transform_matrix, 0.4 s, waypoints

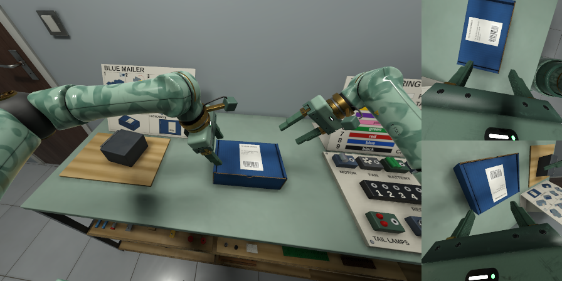R 564 -194 978, -2 61 -79, -4 79 61, 79. L 469 32 979, 18 -40 -90, -98 -6 -18, 79. Base. Head 8 46. Camera 169 11 1319, 69 10 -72, 14 -99 0
right matrix: -0.999 -0.039 -0.021 0.564 -0.043 0.793 0.608 -0.194 -0.007 0.608 -0.794 0.978; gripper: 0.079
left matrix: -0.020 -0.983 0.184 0.469 -0.914 -0.057 -0.401 0.032 0.405 -0.176 -0.897 0.979; gripper: 0.079
base: 0.000 0.000 0.000
head: 0.143 0.798

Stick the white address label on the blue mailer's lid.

right matrix: -0.999 -0.037 -0.023 0.560 -0.043 0.793 0.607 -0.231 -0.004 0.608 -0.794 0.997; gripper: 0.080
left matrix: -0.016 -0.984 0.177 0.461 -0.915 -0.057 -0.400 0.068 0.403 -0.169 -0.899 0.997; gripper: 0.080
